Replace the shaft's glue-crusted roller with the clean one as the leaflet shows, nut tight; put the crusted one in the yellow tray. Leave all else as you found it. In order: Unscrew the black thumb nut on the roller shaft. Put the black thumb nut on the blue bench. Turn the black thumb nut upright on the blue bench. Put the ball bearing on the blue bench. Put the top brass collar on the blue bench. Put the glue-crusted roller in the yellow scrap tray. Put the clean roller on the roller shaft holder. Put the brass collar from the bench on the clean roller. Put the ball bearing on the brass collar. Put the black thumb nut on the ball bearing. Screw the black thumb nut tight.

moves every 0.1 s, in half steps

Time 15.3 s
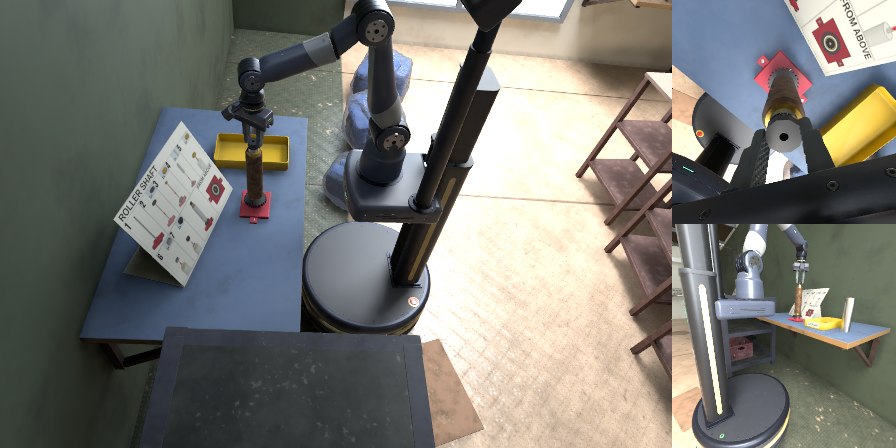C550 R459734517499600500407499536032e533638530

R500498500498388498500
R500498500498390498500
R500498500498392498500
R500498500498390498500
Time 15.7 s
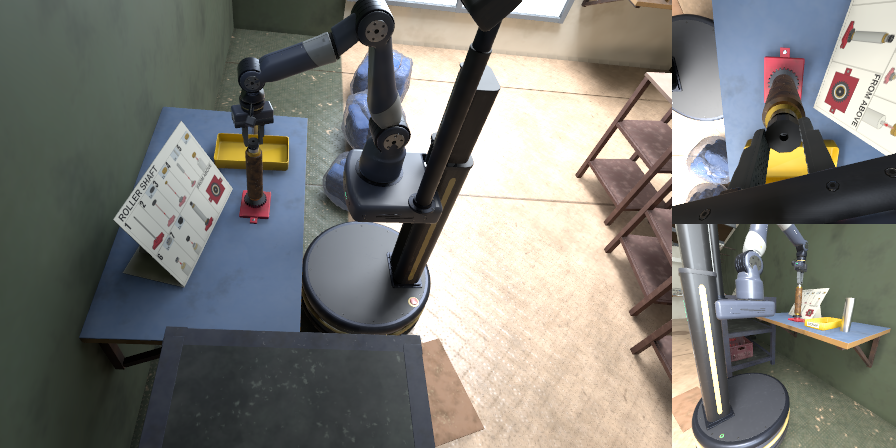C550 R458734517499600500411499455032e533638530

R502498500498390498500
R502498502498392500500
R502498502500408500500
R502498502500430498510
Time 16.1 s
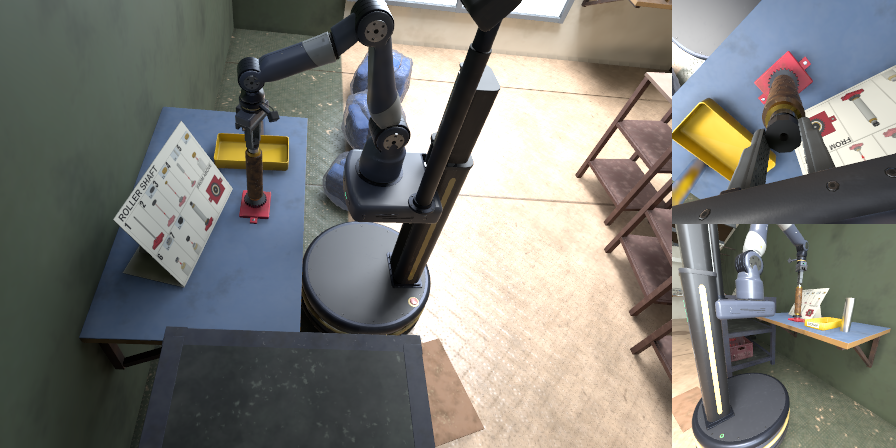C550 R458734517499600500461499408032e533638530

R502498500500462498500
R500500500498488500500
hold
hold
